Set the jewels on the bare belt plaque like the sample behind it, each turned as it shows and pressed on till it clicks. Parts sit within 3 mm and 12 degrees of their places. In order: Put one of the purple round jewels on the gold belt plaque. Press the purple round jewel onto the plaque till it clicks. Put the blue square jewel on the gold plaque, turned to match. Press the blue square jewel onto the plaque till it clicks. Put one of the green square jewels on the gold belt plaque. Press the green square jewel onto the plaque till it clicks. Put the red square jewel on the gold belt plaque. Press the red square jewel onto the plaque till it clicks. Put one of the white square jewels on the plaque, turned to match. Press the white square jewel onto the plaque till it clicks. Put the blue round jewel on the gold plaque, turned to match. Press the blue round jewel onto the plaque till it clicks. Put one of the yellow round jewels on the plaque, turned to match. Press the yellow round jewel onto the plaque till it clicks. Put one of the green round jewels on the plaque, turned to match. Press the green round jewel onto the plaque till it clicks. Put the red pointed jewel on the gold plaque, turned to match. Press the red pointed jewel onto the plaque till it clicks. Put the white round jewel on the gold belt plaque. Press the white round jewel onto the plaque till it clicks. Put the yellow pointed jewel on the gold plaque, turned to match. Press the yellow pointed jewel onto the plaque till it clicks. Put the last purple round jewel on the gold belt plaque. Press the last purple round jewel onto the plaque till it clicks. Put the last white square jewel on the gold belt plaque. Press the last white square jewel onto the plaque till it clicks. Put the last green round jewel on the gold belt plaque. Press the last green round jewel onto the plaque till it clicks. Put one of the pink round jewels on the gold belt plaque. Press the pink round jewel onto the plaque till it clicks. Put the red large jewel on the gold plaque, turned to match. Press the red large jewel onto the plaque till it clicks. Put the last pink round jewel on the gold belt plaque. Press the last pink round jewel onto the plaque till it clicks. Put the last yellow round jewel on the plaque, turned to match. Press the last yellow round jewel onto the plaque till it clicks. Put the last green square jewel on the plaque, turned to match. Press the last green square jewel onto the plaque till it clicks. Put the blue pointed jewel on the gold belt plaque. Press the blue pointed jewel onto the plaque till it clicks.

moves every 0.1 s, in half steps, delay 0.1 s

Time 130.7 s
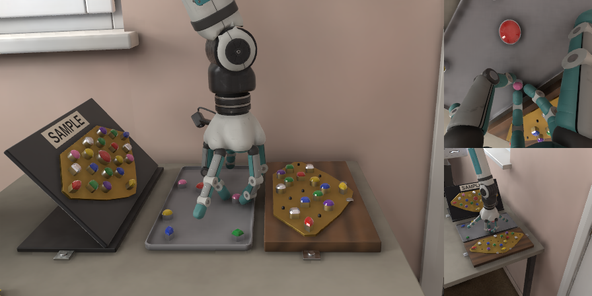C519 R504586437500600500597500475020t500482646i611464631m511514647r489515647l389464631e455435423

Rt500505500m497496500r503496500
Rt500501500m499499500r501500500
Rt500503498i501499498m498497498r502498498l499500499
R499498498t500506496i499500501m496495496r504495496l502500502
R500480500t500508495i495502504m495494495r504494496l505502505
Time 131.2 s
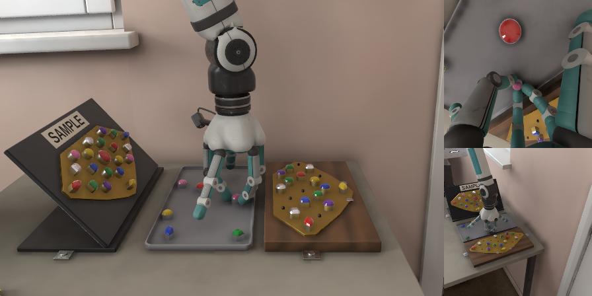C519 R504587437500600500597500475014t500485647i610464632m509512647r491513647l389464631e455435423

R505460503i494502505m495494496r505494497l507502506
R524446509i494502505l507502506
R544444514i494502505m496494497l505502504
R567462521r505495496l504501503
R581486525
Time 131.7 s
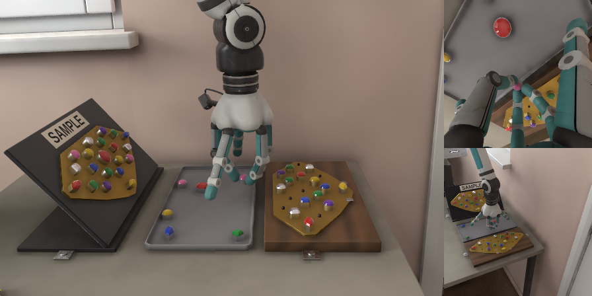C519 R509577439500600500597500475012t500486646i602467638m508511647r491512647l397467638e453431423

R586498528
R587498530
R586500528
R582502527
R565502520
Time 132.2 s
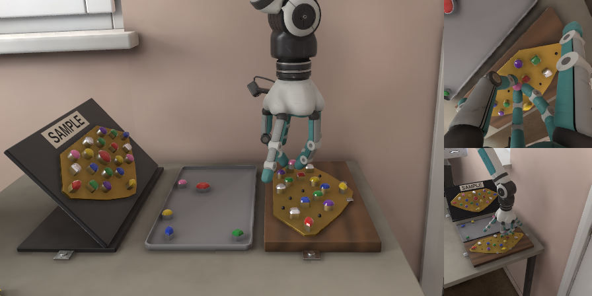C519 R533575447499600500597501475012t500486646i600468640m508511647r491512646l400467640e459446425

R544500514
R521498506
R506496500
hold
hold
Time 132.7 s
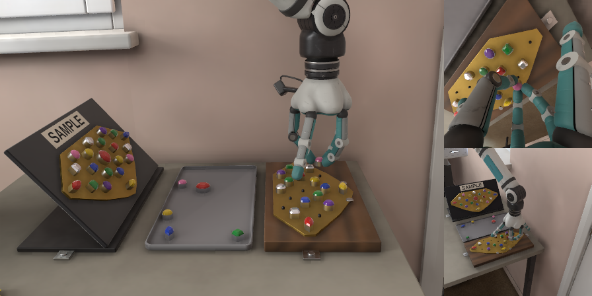C519 R544576450499600500597501475012t500486646i600468640m508511647r491512646l400467640e461458426

R500516500t500505498m497495497r504496498
R503530500t500502499m499498499r501499499
R500530500t500499500m500501500r500501500
R499514498m500501500
R497504497m500501500r500501500
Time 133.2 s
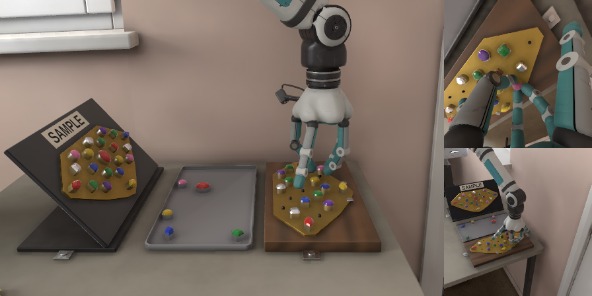C519 R544581451499600500597500475014t500484647i600468640m509512647r490512647l400467640e461463426

R497500497t500499500m501501500r499501500
Rt500497500m502503500r498503500
R499496498t500497499r498502500
R499490498i501500499m502502500l499500499
R497482500t500502500i513496489m499498500r501499500l487496489
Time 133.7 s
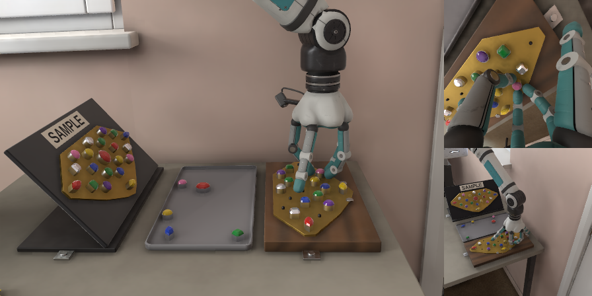C519 R544582450500600500597500475020t500481646i600468640m510514647r489515647l400467640e462464426

R496480498t500503501m497495500r503496500
R496480498t500504501
R496488495t500505500m497495499r503496500
R497494497t500505500r503496500
Rt500502499m499499499r501499499
